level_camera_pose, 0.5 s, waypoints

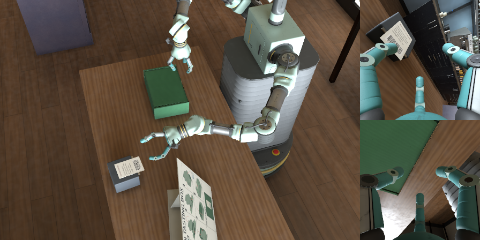R 23 1408 1406, 7 100 2, 97 -7 24, 66, tips 0 -41 146, 35 20 147, -35 20 146. L -129 1432 951, -92 27 -29, -24 -96 -14, 89, tips 0 53 147, 46 -26 146, -45 -27 147. Base. Camera 1586, 1 80 61, 100 -1 0
R506852602507600502597493524066t500500500i500500500m500500500 L468858488408527471476404486089t500500500i500500500m500500500 B500500500

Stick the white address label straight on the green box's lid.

L472864483413534464468406487089
